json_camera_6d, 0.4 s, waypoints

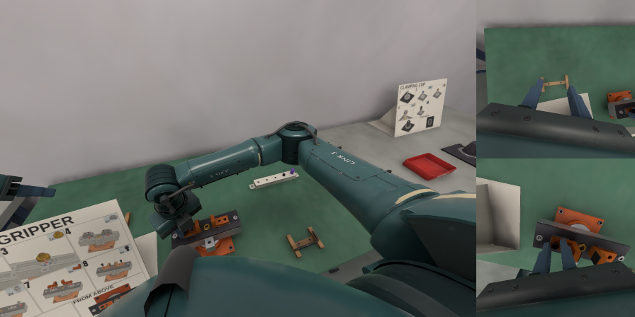R -151 203 453, -2 73 68, 69 -48 54, 19. L -488 82 383, 1 30 95, 100 0 -1, 48. Base. Head -17 43. Camera 1425, 0 -73 -68
{"right": {"position": [-0.151, 0.203, 0.453], "rotation": [-0.724, -0.478, 0.497, 0.689, -0.485, 0.539], "gripper": 0.019}, "left": {"position": [-0.488, 0.082, 0.383], "rotation": [-0.001, -0.953, 0.302, 1.000, -0.004, -0.007], "gripper": 0.048}, "base": [0.000, 0.000, 0.000], "head": [-0.299, 0.749]}

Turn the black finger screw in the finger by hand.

{"right": {"position": [-0.151, 0.203, 0.453], "rotation": [-0.989, 0.087, -0.118, -0.146, -0.677, 0.722], "gripper": 0.019}, "left": {"position": [-0.488, 0.082, 0.383], "rotation": [-0.001, -0.953, 0.302, 1.000, -0.004, -0.008], "gripper": 0.048}, "base": [0.000, 0.000, 0.000], "head": [-0.298, 0.749]}
